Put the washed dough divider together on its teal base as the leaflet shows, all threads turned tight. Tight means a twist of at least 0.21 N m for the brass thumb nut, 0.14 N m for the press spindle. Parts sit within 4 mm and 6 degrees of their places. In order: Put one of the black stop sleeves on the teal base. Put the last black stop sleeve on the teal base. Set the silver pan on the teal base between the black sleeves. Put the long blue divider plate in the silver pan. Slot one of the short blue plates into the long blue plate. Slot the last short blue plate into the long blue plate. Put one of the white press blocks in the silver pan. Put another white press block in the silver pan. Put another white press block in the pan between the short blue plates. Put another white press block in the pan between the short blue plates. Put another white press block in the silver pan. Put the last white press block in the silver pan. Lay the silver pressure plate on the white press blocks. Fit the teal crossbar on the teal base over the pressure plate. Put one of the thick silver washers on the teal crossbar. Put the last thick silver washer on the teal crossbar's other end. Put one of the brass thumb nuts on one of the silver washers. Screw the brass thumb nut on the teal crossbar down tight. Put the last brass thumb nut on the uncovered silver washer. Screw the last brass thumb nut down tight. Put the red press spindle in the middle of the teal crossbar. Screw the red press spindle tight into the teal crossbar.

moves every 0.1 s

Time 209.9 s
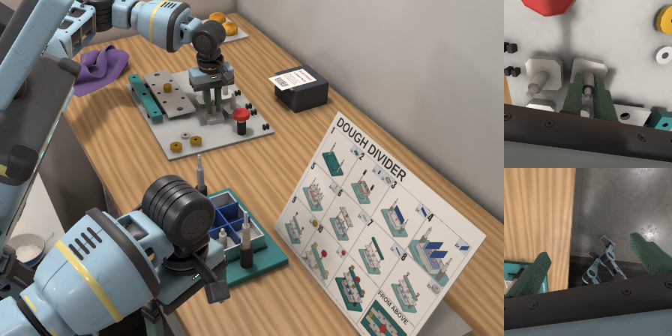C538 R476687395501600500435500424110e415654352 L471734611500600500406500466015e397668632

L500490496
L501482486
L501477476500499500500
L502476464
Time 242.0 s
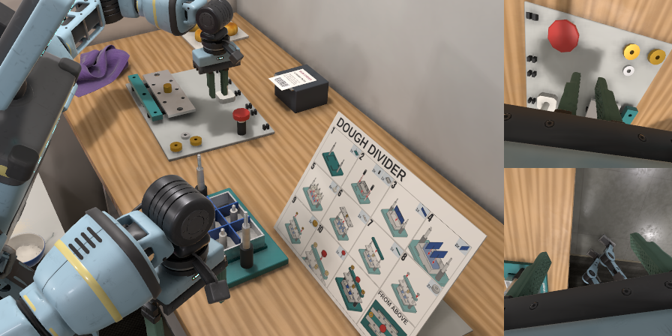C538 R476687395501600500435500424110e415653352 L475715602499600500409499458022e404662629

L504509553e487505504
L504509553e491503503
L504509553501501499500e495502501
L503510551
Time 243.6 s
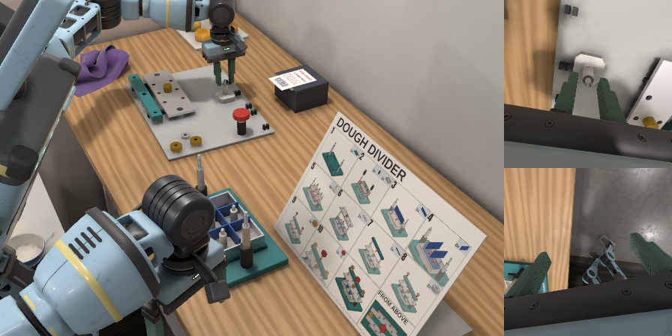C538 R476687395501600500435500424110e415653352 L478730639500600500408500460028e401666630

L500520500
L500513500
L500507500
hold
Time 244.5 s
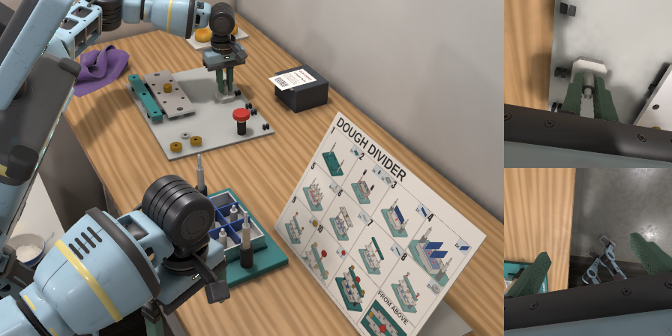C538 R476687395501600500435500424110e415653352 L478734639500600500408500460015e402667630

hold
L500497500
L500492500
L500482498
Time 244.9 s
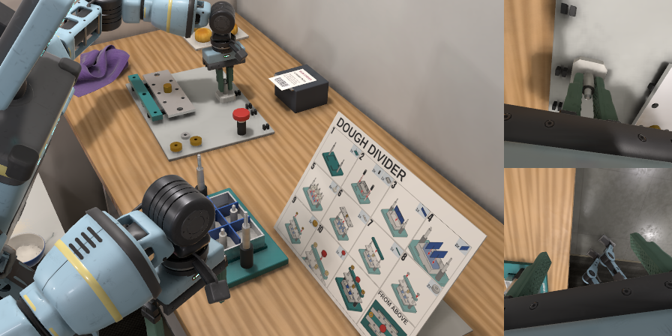C538 R476687395501600500435500424110e415653352 L478733639500600500408500461015e402667630

L500471495
L501468487
L501473475
L501480462500499500500e500493499
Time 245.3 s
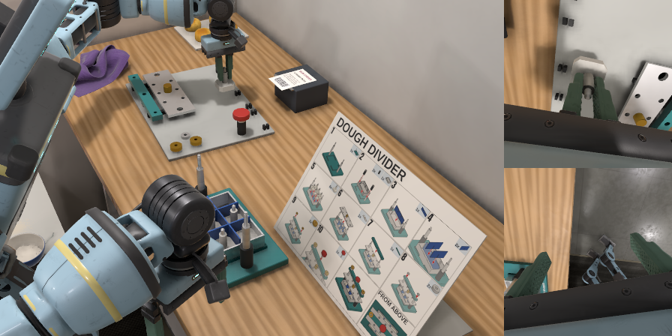C538 R476687395501600500435500424110e415653352 L478721633500600500408500461015e401665630

L501487454e503493498
L501490449e507493497
L500492448499499501500e511494496
L501491449e513492495
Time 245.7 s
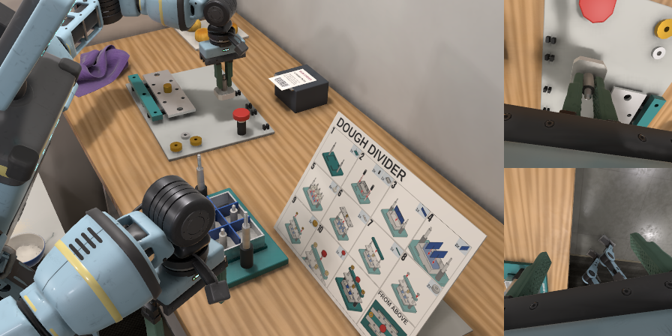C538 R476687395501600500435500424110e415654352 L478717615500600501409500459015e403662630

L501492448500499500500e514491494
L501492448500499500500e518490492
L501492448e520488490
L501491448499499500500
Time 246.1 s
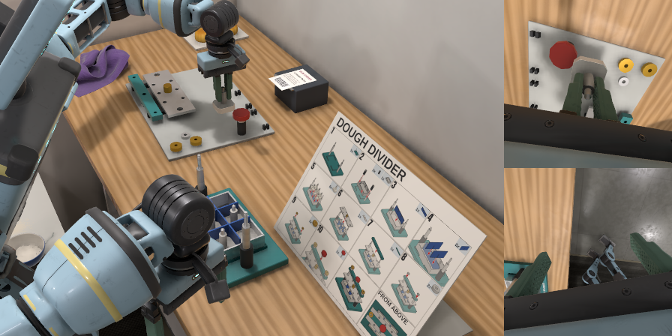C538 R476687395501600500435500424110e415653352 L479713590500600501409500458015e411657626

L501492449
L501492449499499500500
L501492449
L501491448500499500500e528483477
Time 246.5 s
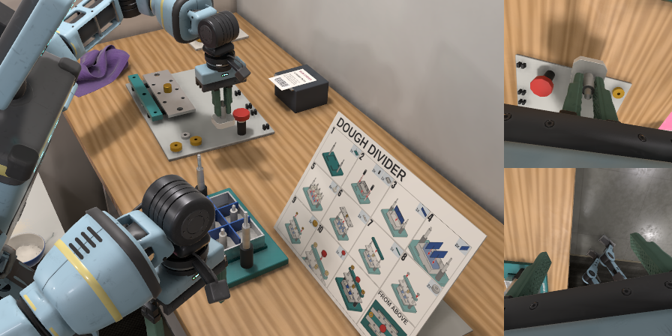C538 R476687395501600500435500424110e415653352 L479709567500600501410500456015e422653619

L501491448e528482474
L501491448500499500500e528485472
L501492449e527486470
L501491449499499500500
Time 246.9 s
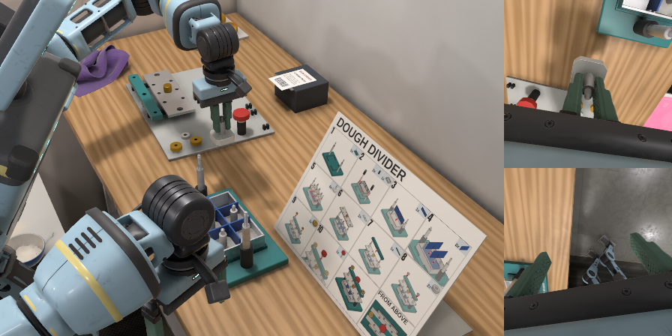C538 R476687395501600500435500424110e415653352 L480706545500600501411501455015e434645607

L501492448499499500500
L501492448
L501493449500499500500e522489461
L501499455e518491464
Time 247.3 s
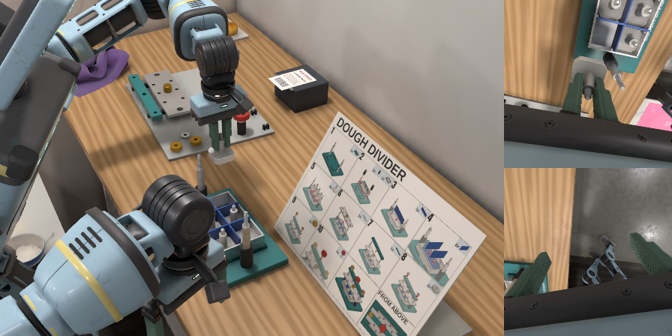C538 R476687395501600500435500424110e415653352 L480702523500600501411500454015e445641591

L501510465e515499471
L500524477e512507481
L501534489
L500535496499500500500
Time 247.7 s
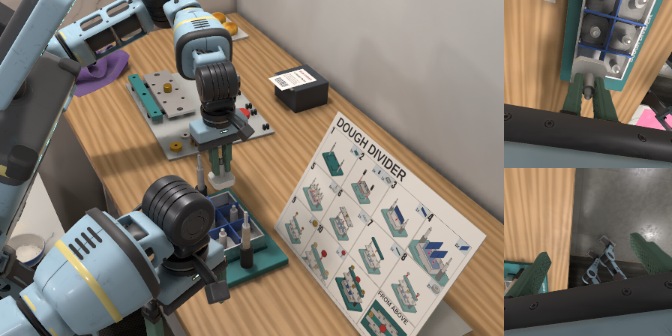C538 R476687395501600500435500424110e415653352 L480711512500600501412500453015e451643582

L500527500
L500515500
hold
L500501500
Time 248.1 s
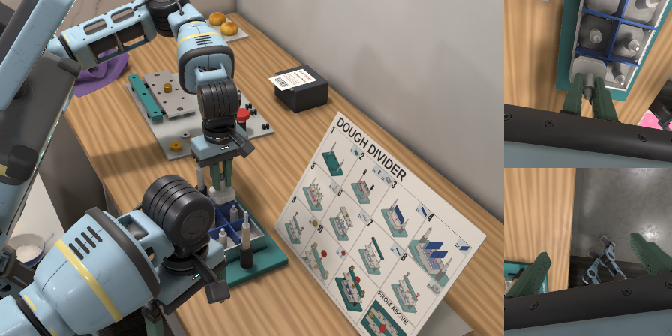C538 R476687395501600500435500424110e415653352 L480719512500600500412500453015e452647582

hold
hold
L500501501
L500504501
L500510501
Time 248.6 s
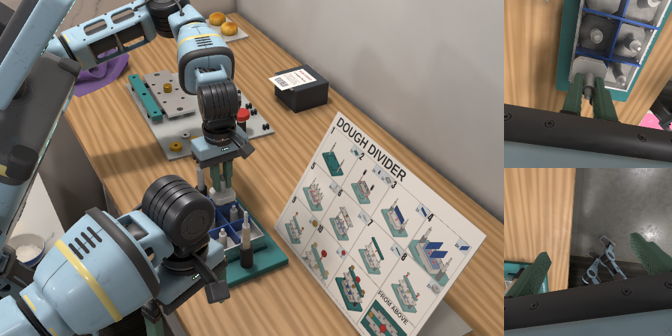C538 R476687395501600500435500424110e415653352 L480720512500600500412500453015e452648582

L500515500
L500518500
L500519500e503507497
L500517500e502505498
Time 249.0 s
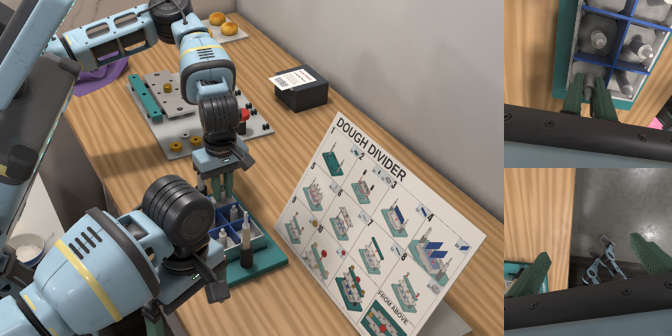C538 R476687395501600500435500424110e415653352 L480728512500600501412500453015e453651581

L500514500
L500510500
L500505500
hold
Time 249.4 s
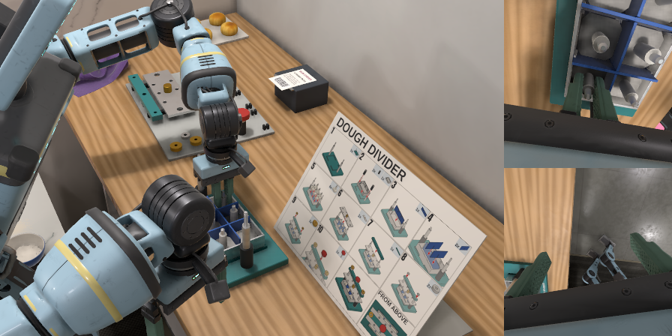C538 R476687395501600500435500424110e415654352 L480732512500600500412500453015e454653581

hold
L500501500500500500510
L500501500500500500507
hold
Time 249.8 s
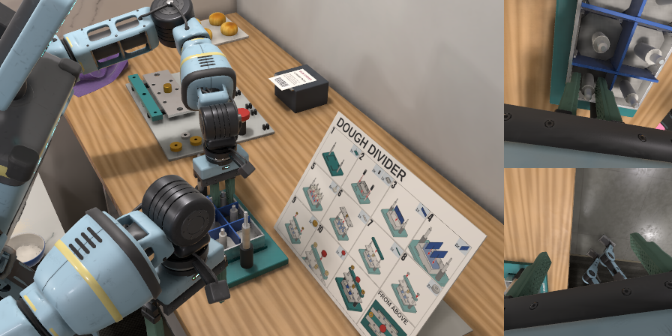C538 R476687395501600500435500424110e415654352 L480732512500600501412500453022e454653581

hold
L500496500
L500488500
L500476500
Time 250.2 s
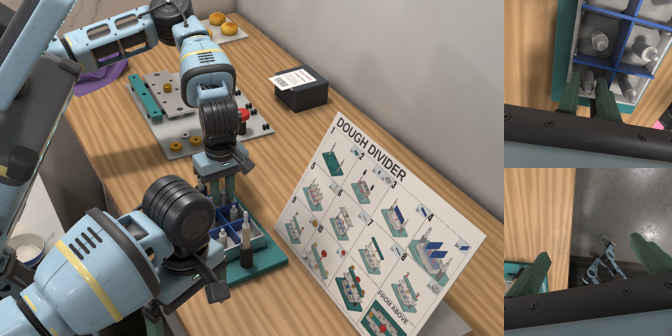C538 R476687395501600500435500424110e415654352 L480729512500600501412500453022e454652581

L500463500
L500454501e492477503
L500450500e491474501
L499453503500499500500e490476503
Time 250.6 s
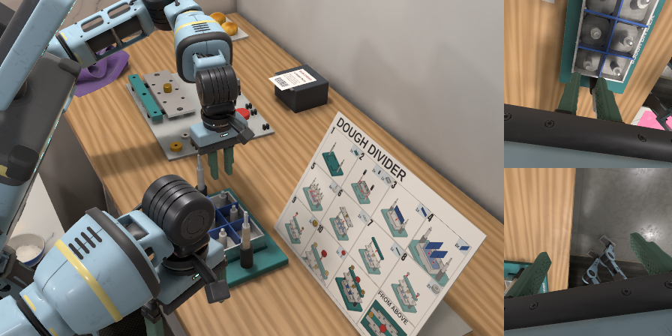C538 R476687395501600500435500424110e415653352 L480709512500600500412501453022e450644582

L497460510500497501500
L494473521500495501500
L490490532500491500500
L486503542500489500500
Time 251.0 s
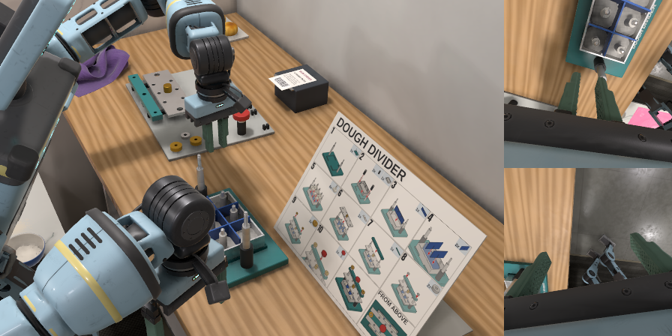C538 R476687395501600500435500424110e415653352 L477700523500600500417500444022e444639590

L484509547500488500500e474505540
L483511548501487500500
L483511548501486500500
L484511549500486501500
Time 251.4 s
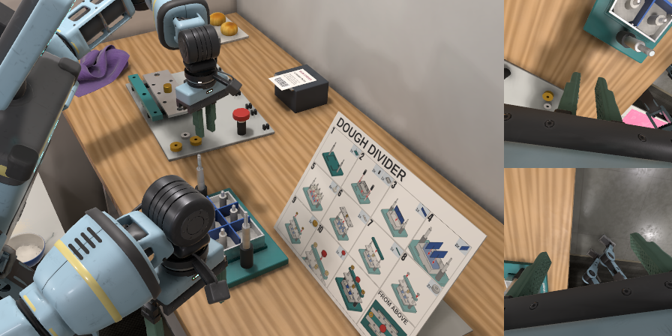C538 R476687395501600500435500424110e415653352 L470704544500600501430501429022e432643608

L484511549500487501500
L483512549500487500500e462518532
L483512549501487500500e460523531
L483511548501487500500e459528528
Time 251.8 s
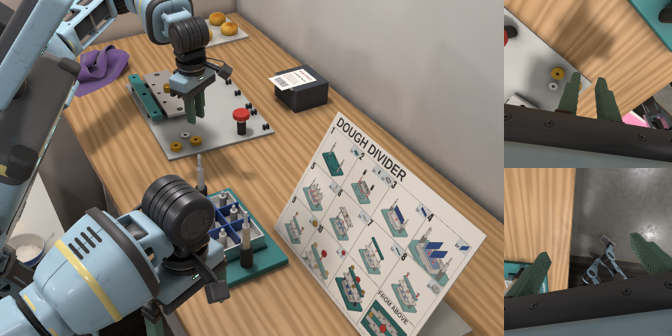C538 R476687395501600500435501424110e415653352 L462709565500600501445501417022e415652623

L483512549500487501500
L484511549500487501500
L484511549501487500500
L483511549501487500500
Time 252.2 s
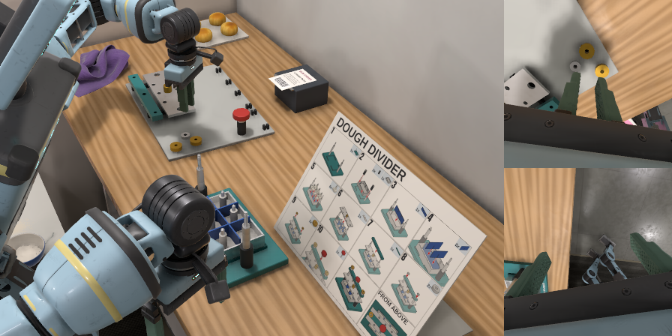C538 R476687395501600500435500424110e415653352 L455714586500600500462500407022e396664632

L483511548501487500500
L484511548500487500500
L484511549500487500500
L484511549501486501500
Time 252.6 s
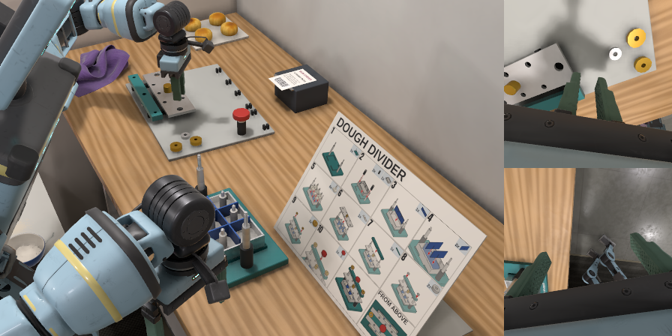C538 R476687395501600500435500424110e415653352 L448719607500600500481500402022e378673634

L484511548501486501500
L484511549501487500500
L483511549501487500500e475513496
L484511547500487500500e480512496
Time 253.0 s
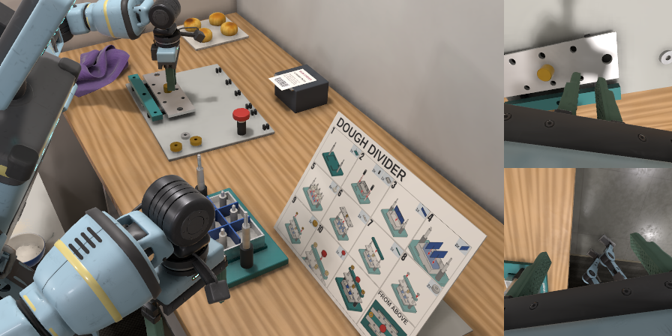C538 R476687395501600500435500424110e415653352 L441724628499600500501500400022e366679632

L485511545500488500500e484510496
L487509537501490500500
L491506525501493500500
L495503515501496500500
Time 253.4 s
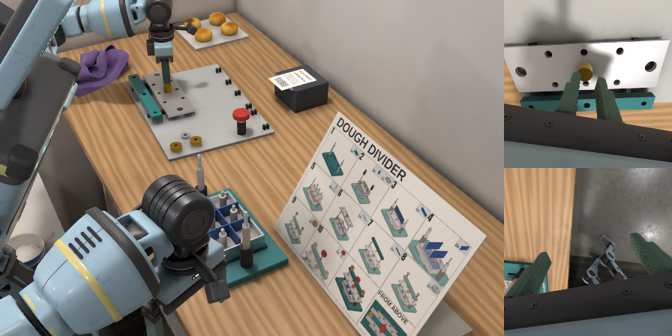C538 R476687395501600500435500424110e415653352 L436727642499600500514500401022e360682631

hold
hold
hold
hold
L500500500500500500514
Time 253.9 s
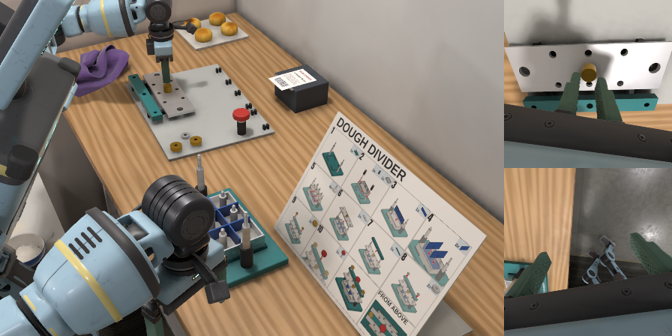C538 R476687395501600500435500424110e415653352 L436727642500600501515501401022e360682631

hold
hold
hold
hold
L500503500
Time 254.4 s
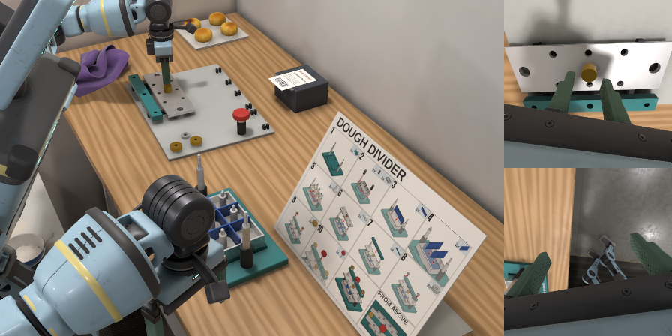C538 R476687395501600500435500424110e415653352 L436727642500600501515501401036e360682631

L500507500
L500512500
L500515499
L500515499
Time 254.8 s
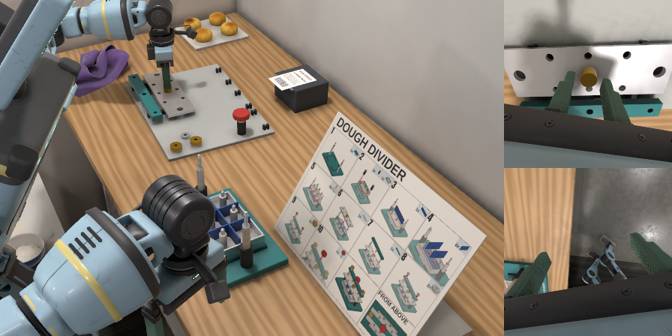C538 R476687395501600500435500424110e415653352 L436732642500600500515500401036e360681631

L500513500
L500509500
L501505500
hold
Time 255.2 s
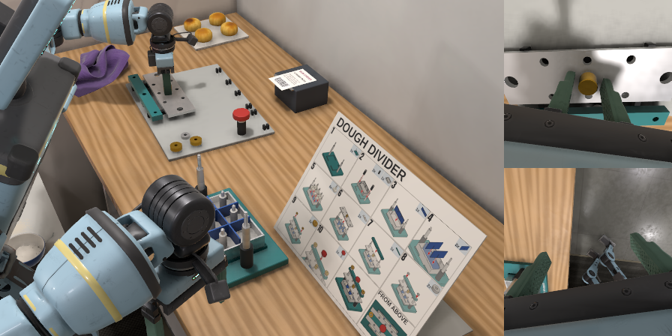C538 R476687395501600500435500424110e415653352 L436736642500600500515500401036e360681631

L500500500
hold
hold
L500500500500500500464
hold
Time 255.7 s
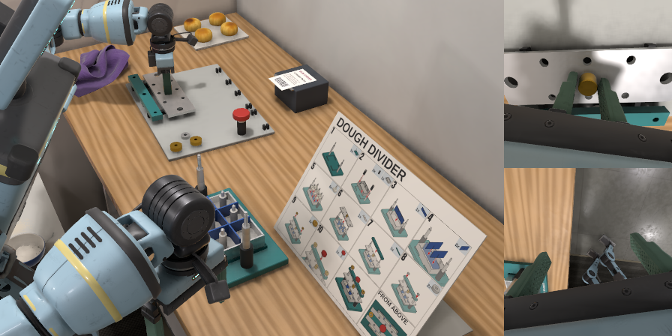C538 R476687395501600500435500424110e415653352 L436736642500600500515500401023e360681631

hold
hold
L500499500
L500495500
L500488499e502503500
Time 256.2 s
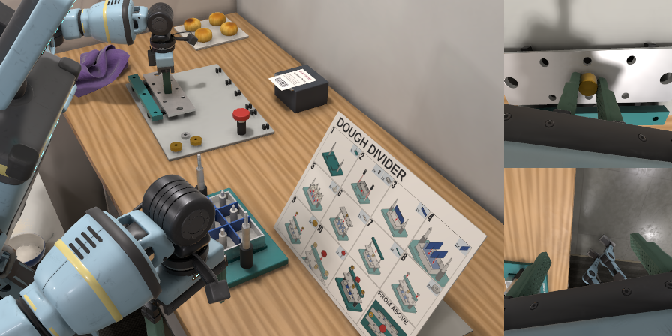C538 R476687395501600500435500424110e415653352 L436735642499600500515500401023e360681631

L502478493
L505472485
L509471472
L512476461500499500500
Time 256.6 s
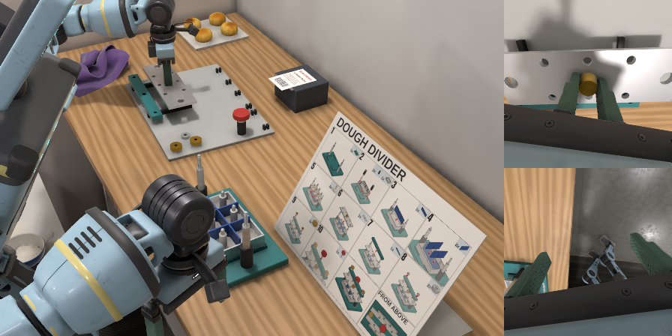C538 R476687395501600500435500424110e415653352 L439724633500600501515501401023e362681631

L514480454e517493504
L515483452e522492504
L515484451499499501500e525490504
L515483451e529487503
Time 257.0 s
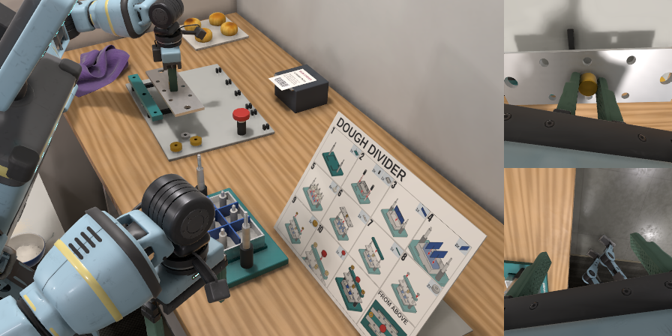C538 R476687395501600500435500424110e415654352 L445717613499600501517501401023e371677633

L516483451
L515484451
L515484450500499500500
L515483450
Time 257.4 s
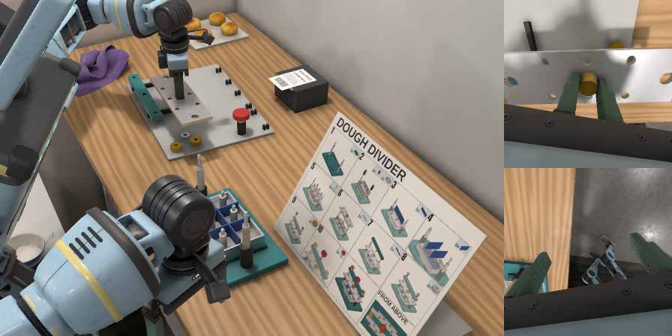C538 R476687395501600500435500424110e415653352 L451711592499600501518502402023e386669633

L516483450
L515483451e543476488
L515483451499499500500e543472484
L515483451
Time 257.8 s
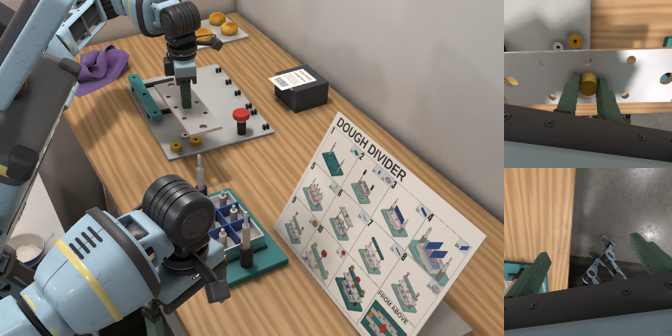C538 R476687395501600500435500424110e415653352 L458704571499600501519502402023e405659629

L516483451
L516483451500499499500
L516483451
L515483451e537476466
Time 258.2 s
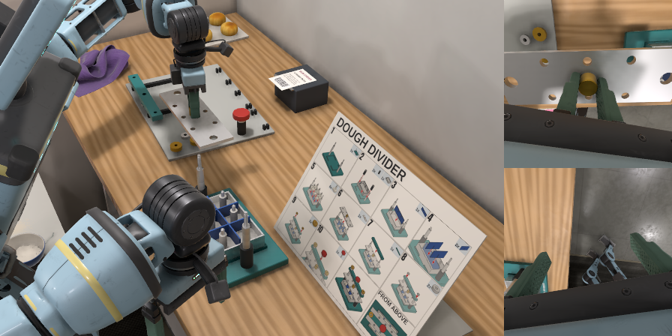C538 R476687395501600500435500424110e415653352 L465697550499600502520502402023e423649617

L515483451e534477464
L515483451499499500500e532480461
L515484451e529482460
L515483452e526483458
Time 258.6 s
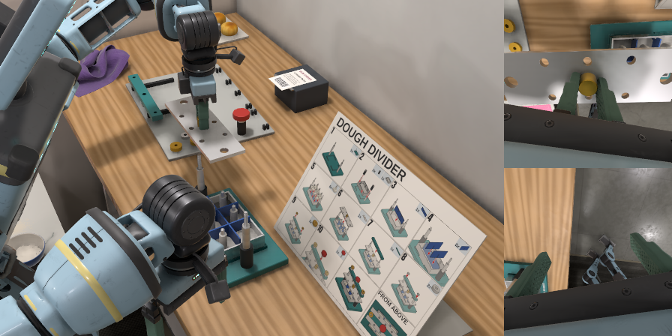C538 R476687395501600500435500424110e415653352 L470692532499600501521502402023e437640601

L515483451500499499500e523484456
L514484451e521487454
L515483451e518489454
L514486454e515491454
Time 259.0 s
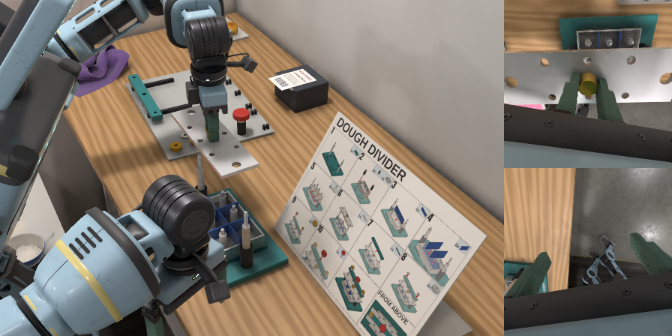C538 R476687395501600500435500424110e415653352 L478684508499600502522502403023e447634581

L512497461500499500500e512497462
L509510471e510503472
L505525484e509510486
L502536494e508516497
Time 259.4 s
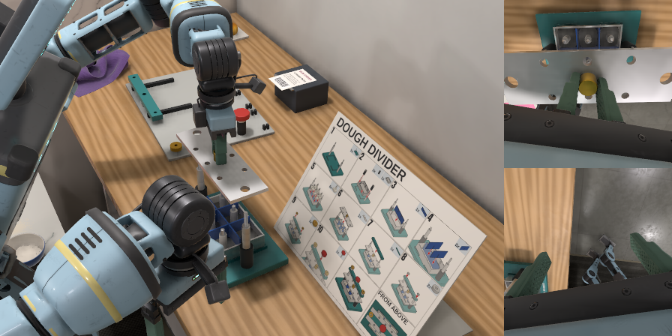C538 R476687395501600500435500424110e415653352 L481691497499600502523502403023e452635568

L501531499e506514501
L500521501e503509502
L500509500
hold
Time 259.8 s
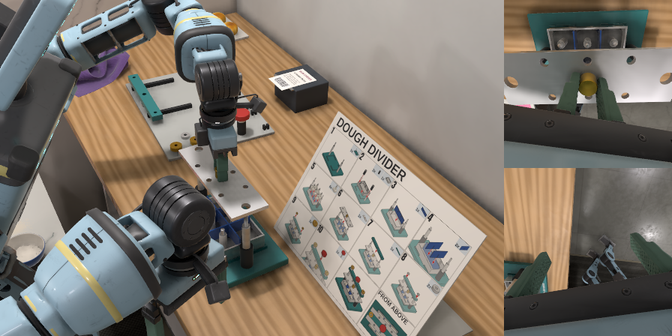C538 R476687395501600500435500424110e415654352 L481700497499600502523502403023e454640568

hold
hold
L499501501
L499505501
L499512500
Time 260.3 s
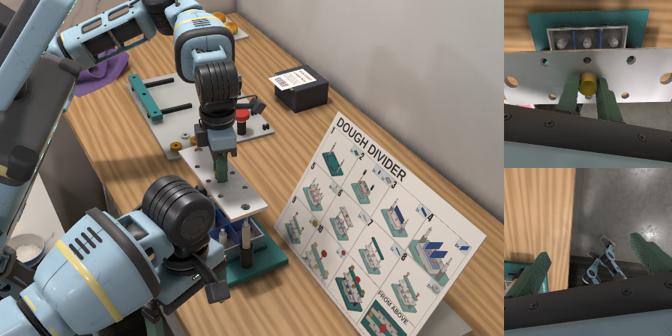C538 R476687395501600500435500424110e415654352 L481701497499600501523502403023e454640569

L500516500
L500518500
L500517500
L499512500
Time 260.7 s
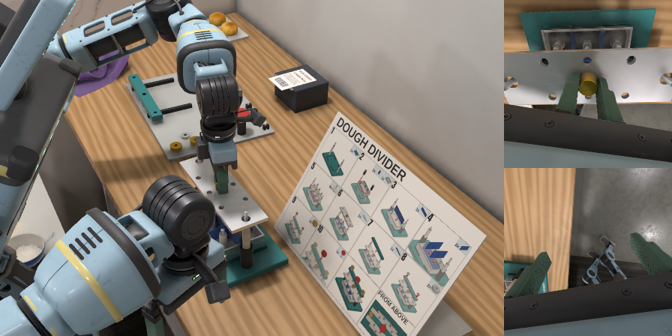C538 R476687395501600500435500424110e415654352 L481708497499600501523502403023e455644569

L499508500
L500505500
L500503500
hold
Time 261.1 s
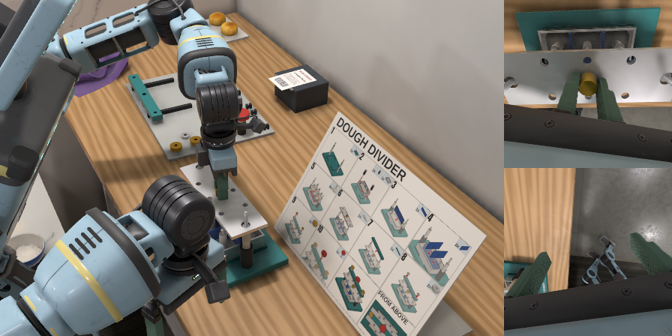C538 R476687395501600500435500424110e415654352 L481712497499600501523502403023e456646569

L500499500
hold
hold
L500503500e500499499
L500508500e501502499
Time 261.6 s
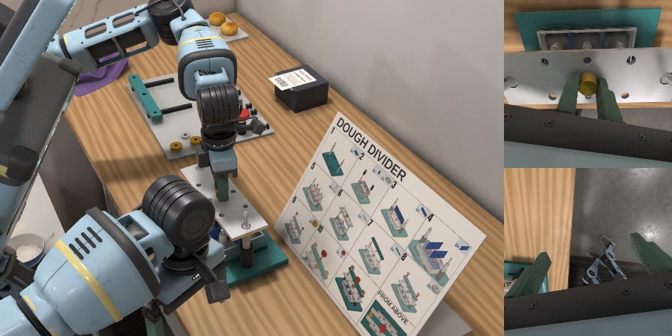C538 R476687395501600500435500424110e415653352 L481712497499600501523501403023e456646569

L499514500e502506499
L499517500e502507500
L500515500e502507500
L500510500e501504500
